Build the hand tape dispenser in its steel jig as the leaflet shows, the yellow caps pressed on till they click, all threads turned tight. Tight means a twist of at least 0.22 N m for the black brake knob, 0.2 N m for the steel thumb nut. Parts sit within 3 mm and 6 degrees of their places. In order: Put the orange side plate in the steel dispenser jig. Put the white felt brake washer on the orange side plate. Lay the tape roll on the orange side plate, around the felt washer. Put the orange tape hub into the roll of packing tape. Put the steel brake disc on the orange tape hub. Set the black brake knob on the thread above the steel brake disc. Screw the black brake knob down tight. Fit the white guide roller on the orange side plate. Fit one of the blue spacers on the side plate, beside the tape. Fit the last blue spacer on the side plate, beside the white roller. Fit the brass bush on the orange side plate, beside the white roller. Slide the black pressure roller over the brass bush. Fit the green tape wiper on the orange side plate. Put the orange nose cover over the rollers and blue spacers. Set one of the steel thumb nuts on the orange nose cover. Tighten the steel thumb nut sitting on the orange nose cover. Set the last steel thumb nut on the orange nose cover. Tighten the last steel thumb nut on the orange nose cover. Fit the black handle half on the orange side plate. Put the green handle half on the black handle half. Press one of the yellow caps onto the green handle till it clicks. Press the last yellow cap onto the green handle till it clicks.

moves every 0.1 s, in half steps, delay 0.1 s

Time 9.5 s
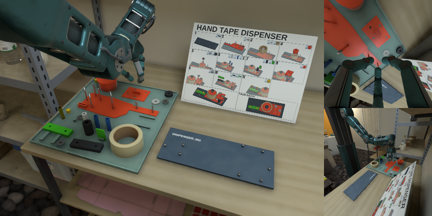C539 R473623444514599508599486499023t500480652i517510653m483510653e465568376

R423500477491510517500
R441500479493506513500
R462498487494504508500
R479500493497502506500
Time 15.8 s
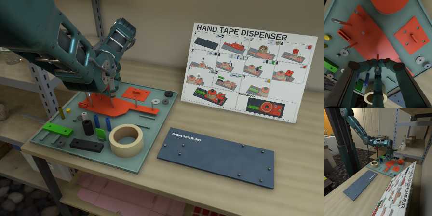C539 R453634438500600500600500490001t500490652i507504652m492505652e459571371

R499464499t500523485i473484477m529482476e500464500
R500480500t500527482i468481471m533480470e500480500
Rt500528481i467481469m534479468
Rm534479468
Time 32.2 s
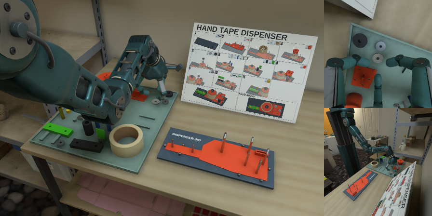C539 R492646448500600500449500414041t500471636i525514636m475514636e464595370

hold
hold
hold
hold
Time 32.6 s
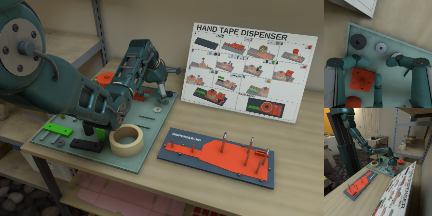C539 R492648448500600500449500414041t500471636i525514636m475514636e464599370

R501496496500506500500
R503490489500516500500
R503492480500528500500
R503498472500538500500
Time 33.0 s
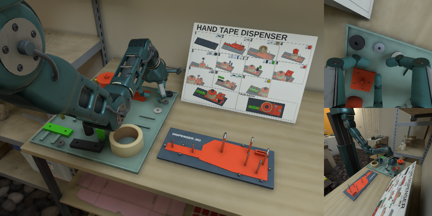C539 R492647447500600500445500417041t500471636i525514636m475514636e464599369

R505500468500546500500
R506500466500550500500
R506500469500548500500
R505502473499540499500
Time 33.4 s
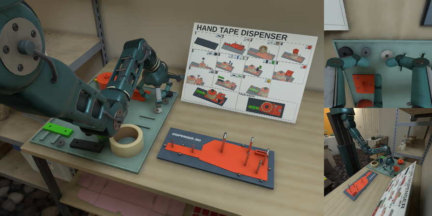C539 R493647440500600501421500438041t500471636i525514636m475514636e462601366

R502504482497526500500
R500506489499516501500
R500508494
R501508499
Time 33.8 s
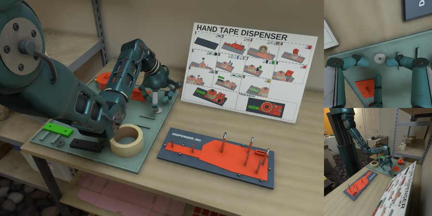C539 R494647436500600501409500458041t500471636i525514636m475514636e462602365

R500504500499500499500
hold
R500500500
hold
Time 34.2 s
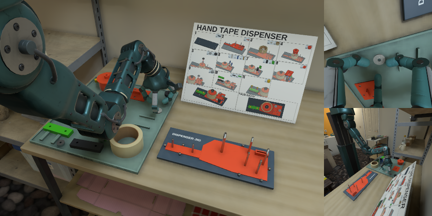C539 R494648436500600500409500458041t500471636i525514636m475514636e461602365

hold
R500504497500494500500
R502508493500488500500
R500520492500488500500
R500528494501490501500
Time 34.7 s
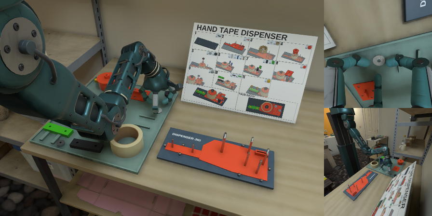C539 R494649435500600500411500454041t500471636i525514636m475514636e461603364

R501528496
R501518499
R500510500
hold
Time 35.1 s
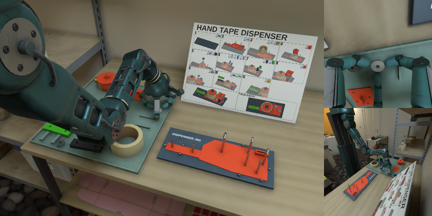C539 R495654434500600500413500450041t500471636i525514636m475514636e461604362

hold
Rt500506501i496498501m504498501
hold
hold
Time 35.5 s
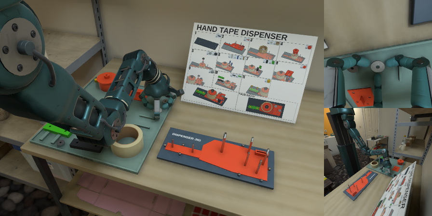C539 R495654434500600501413500450039t500472636i524514636m476514636e461604362

Rt500503500i496498500m504497500
Rt500503500i496498500m504497500
Ri496498500m504497500
Rt500503500i496498500m504498500
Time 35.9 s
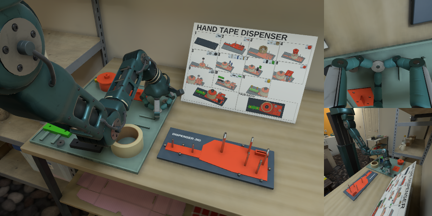C539 R495654434500600501413500450028t500478636i519511636m481511636e461604362

Rt500499499i499499499m501499499
Rt500501498i496498497m504498497
hold
R500498500t500502499
R500488500
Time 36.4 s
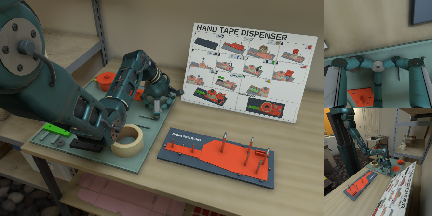C539 R494654434500600501413500450026t500478635i518511636m482510636e461604362

R500474500
R501460499
R503448492
R507436487499502499500
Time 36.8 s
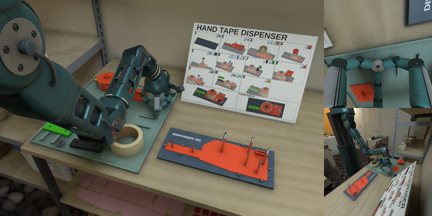C539 R495649434500600500413500450025t500478636i518511636m482510636e462604363

R516428476499506499500
R526422464499510501500
R538430447499514501500i496497498
R551446432499518501500i496497498
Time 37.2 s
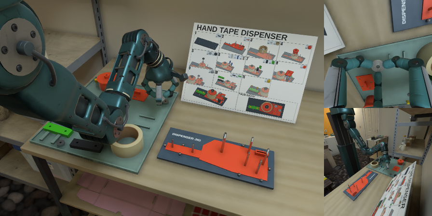C539 R499632428500600501411500455025t500478636i518511636m482510636e465603363

R560468421499522501500i497497498
R565486415499524501500i497497498m503497498
R568498415499526499500i497497498
R571502418499528499500i497497498m503497498
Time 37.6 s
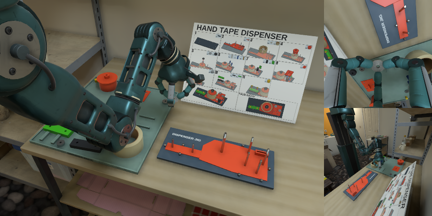C539 R510626413499600501405500468025t500478636i518510636m482510636e469605358

R574500421499528499500i497497498m503497498
R578500422499528501500i497497498m503497498
R579500429499528501500i497497498m503497498
R576500438499526499500i497497498m503497498
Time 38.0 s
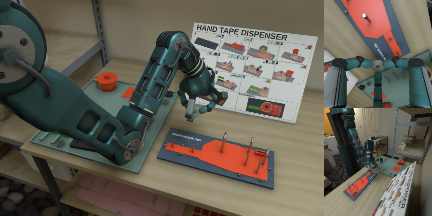C539 R526627396499600501401500488025t500478636i518510636m483510636e475607351

R566502448499522499500i497497498m503497498
R556500457499518499500i497497498m503497498
R544500471499512499500i497497498m503497498
R532504481499508499500i497497498m503497498
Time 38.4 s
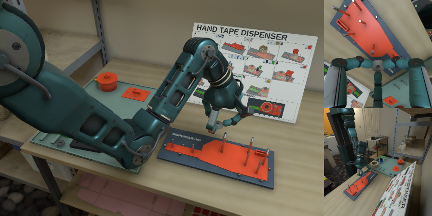C539 R540627384499600500400499505025t500478636i518510636m483510636e482605348

R519506490i497497498m503497498
R507506496i497497498m503497498
R500504500i497497498m503497498
R499504501i497496498m503497498
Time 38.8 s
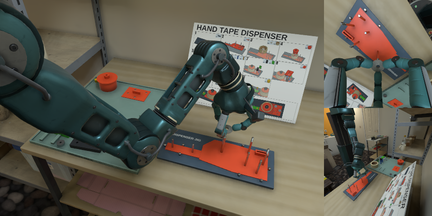C539 R545628381500600500400500509025t500478636i518510636m483510636e484604347

Ri497496498m503497499
Ri497496498m503497499
Ri497496498m503497498
Ri497496498m503497498
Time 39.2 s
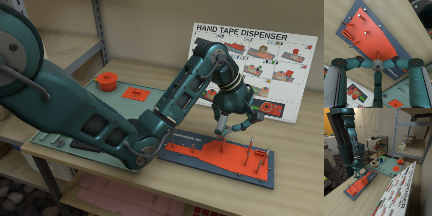C539 R545628382500600500400500509025t500478636i518510636m483510636e484604347

Ri497496498m503497498
R499504501i497496498m503497498
R499514501497500500500i497496498m503497498
R499522501i497496498m503497498
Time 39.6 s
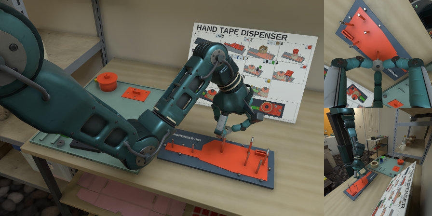C539 R545629382500600499400500508025t500478636i518510636m483510636e483605347

R499528501t500503499i497496498m503497498
R500534500i497496498m503497498
R500542500i497496498m503497498
R500548500i497496498m503497498
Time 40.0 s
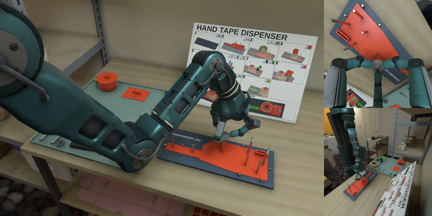C539 R545635382500600498400500508025t500478636i518510636m483510636e482606346

R500550500t500503498i497496498m502497498
R500548500i497496498m502497498
R501546499i497496498m502497498
R499542499i497496498m502497498
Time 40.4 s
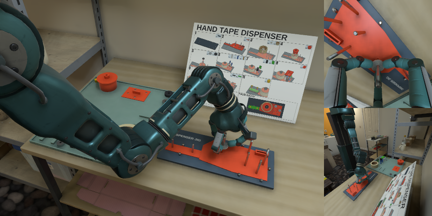C539 R545646382500600498400500508025t500478636i518510636m483510636e479608344

R500530500i497496498m502497498
R500518500i497496498m502497498
Ri497496498m502497498
Ri497496497m502497498
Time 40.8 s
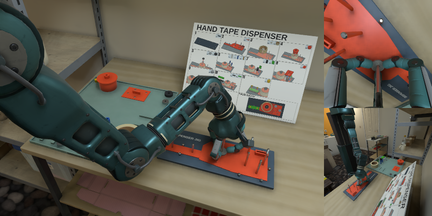C539 R544652382500600498400500509025t500478636i518510636m483510636e478608343

Ri497496497m502497498
Ri497496497m502497498
Rt500501499i499498499m501498499
Rt500501500i500500501m501500500
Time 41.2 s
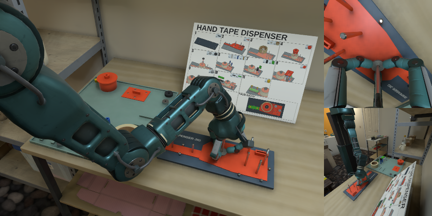C539 R545652382500600498400500509025t500478636i518510636m483510636e478609343

Rt500499500i501501500m499501500
Rt500498500i502501500m498501500
Rt500497500i503502500m497502500
Rt500494500i505503500m494504500
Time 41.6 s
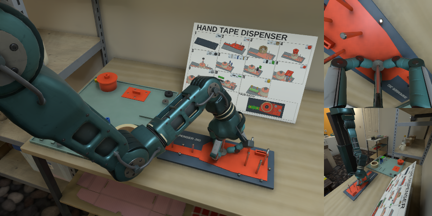C539 R544652382500600498400500509028t500477636i519511636m482511636e478609343

Ri505503500
hold
hold
hold
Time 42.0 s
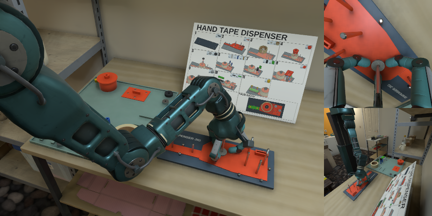C539 R544652382500600498400500509040t500471636i525514636m476514636e478609343

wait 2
R500484500t500498500i502501500m498501500
R500468500t500494504i507504506m493504506
R500448500t500490510i509505511m491505511
R500432500499500501500t500483515i511507513m488507513
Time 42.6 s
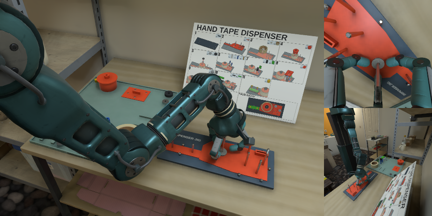C539 R544648382500600498400500509044t500469637i527515637m474515637e478608343

R500414503t500481512i514508510m486508510
R493412504t500481506i517510506m483510506
R467430518500492500500t500482502i518510503m482510503
R439458531500486500500t500485500i516509501m484509501
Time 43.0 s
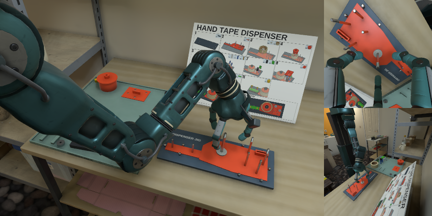C539 R544632382500600498400500509084t500448653i543525652m457525651e482605347

R417482538500482500500t500489500
R409494538500480503500
R406500535500480503500
R406502529501480501500m499501500
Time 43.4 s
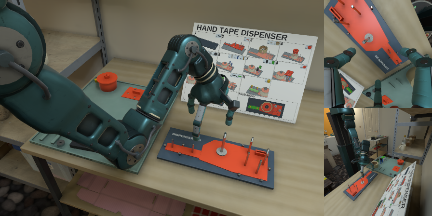C539 R528626389500600498400500496118t500432653i558534653m442533653e475607349

R405502522501478501500
R404500515501478501500
R402500511501478501500
R401500506501478501500
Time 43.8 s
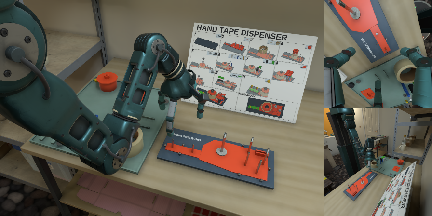C539 R508626394501600499402500480119t500432653i559534653m441534653e465611347

R402500499500476503500
R404502492500476503500
R404502487500476500500
R410502481500478500500
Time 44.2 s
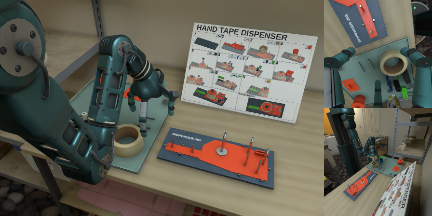C539 R487626394500600500407500464119t500432653i559534653m441534653e456614342

R430516482500482503500
R454532486500486503500
R476536492
R492532497
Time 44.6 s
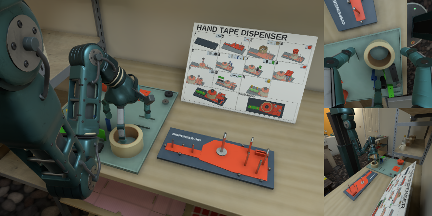C539 R471630391501600500413501451119t500432653i559534653m441534653e451616333

R499522501
R500512500
R500504500
hold
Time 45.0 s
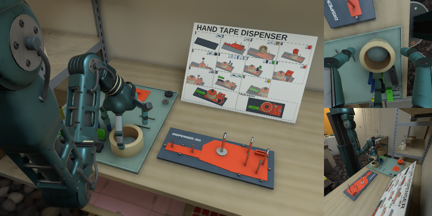C539 R470634391500600500413500451119t500432653i559534653m441534653e450616329

hold
R501512501
R503528503
R501538501
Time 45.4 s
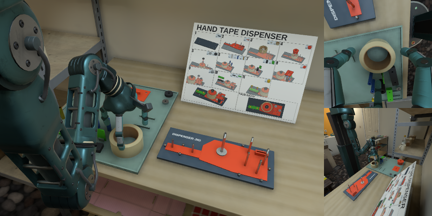C539 R470635391500600500413500451119t500432653i559534653m441534653e450617329

R500540500
R500534500
R500522500
R500510500
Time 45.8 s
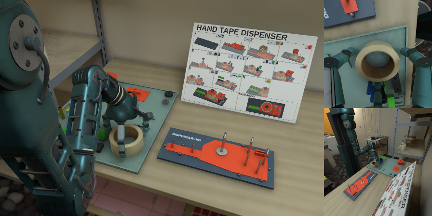C539 R471643391500600500413500451119t500432653i559534653m441534653e450617325

hold
R500500500
hold
Rt500503500i498499500m502499500
Rt500506500i496498500m504498500
hold
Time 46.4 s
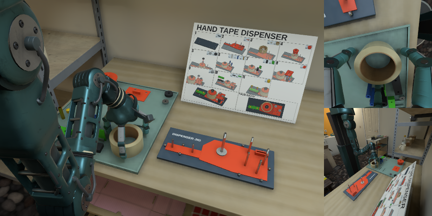C539 R471645391500600500413500451117t500433653i558533653m442534653e450617324

Ri496498500m504498500
Ri496498500m504498500
Ri496498500m504498500
Rt500502500i496497500m504498500
Rt500503500i496497500m504498500
